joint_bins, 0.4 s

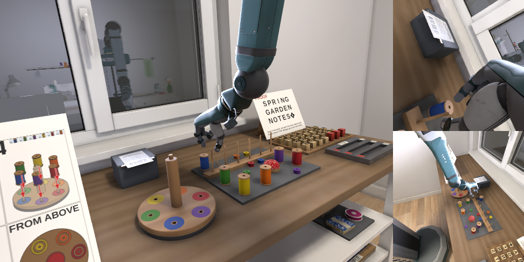R joints -11 79 88 -37 -21, 655 120 105, 28 -17 -95, 87 47 18, 18, tips 15 24 124, 15 70 125, 6 44 74. Torso joints 863. Base. Camera 97 427 323, 87 -42 -26, -45 -89 -9

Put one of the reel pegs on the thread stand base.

129 129 127 128 128 45 128 128 128 128 128 128 128 128 128 128 128 128 128
